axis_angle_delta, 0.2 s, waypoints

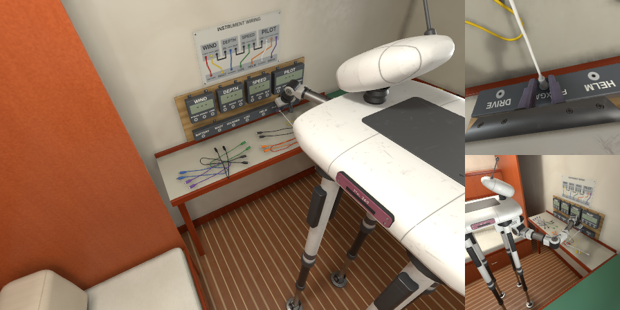R 870 -184 873, 50 0 -86, -1 100 0, 25. Base. Camera -189 524 1705, 69 -24 -68, -42 -90 -11

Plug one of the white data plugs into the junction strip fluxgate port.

position: -0.3 0.0 0.2; rotation: -0.06 -0.96 -0.28 0.4; gripper: 2.6
base: 0.0 0.0 0.0
